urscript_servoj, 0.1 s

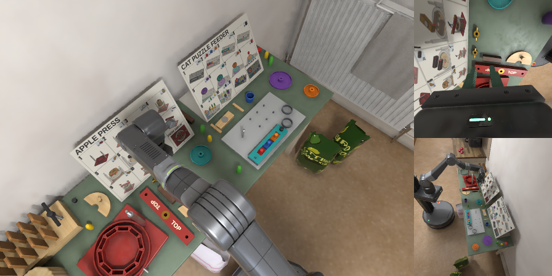R joints -22 60 44 8 78 74, 699 228 186, -9 11 -99, -80 -59 0, 30. Torso joints 434. Base. Camera 296 186 1068, 43 -16 -89, -40 -92 -3
servoj([-0.3899, 1.0509, 0.7606, 0.1444, 1.3695, 1.2935])
rq_move(186)
set_torso([0.434])
set_base([0.000, 0.000, 0.0000])

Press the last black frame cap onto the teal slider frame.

set_base([-0.017, 0.040, 0.0003])
